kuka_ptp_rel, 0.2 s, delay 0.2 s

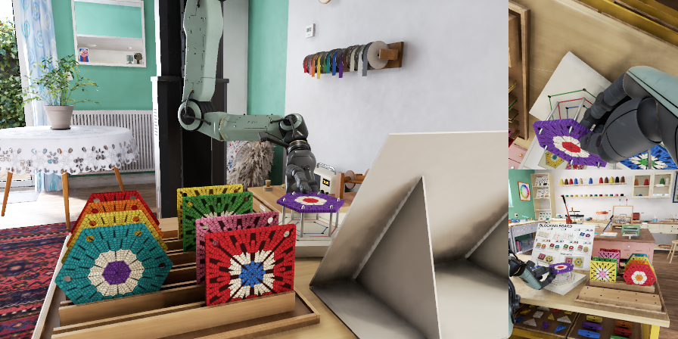R joints -32 -14 106 -46 -64 -113, 522 41 82, 91 -41 -1, 0 3 -100, 1, tips 19 46 149, 31 65 150, 8 67 150, -13 52 67. Torso joints 701. Camera 1164 -453 304, -85 48 -20, 49 87 2

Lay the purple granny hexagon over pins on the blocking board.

PTP_REL {A1 2.88, A2 1.67, A3 2.16, A4 7.46, A5 -5.24, A6 -6.52}
GRIP(0.9)
SET_thumb({thumb_x -1.1, thumb_y -11.1, thumb_z 3.0})
SET_index({index_x 1.8, index_y 7.1, index_z 2.0})
SET_middle({middle_x 0.1, middle_y 5.1, middle_z 2.0})
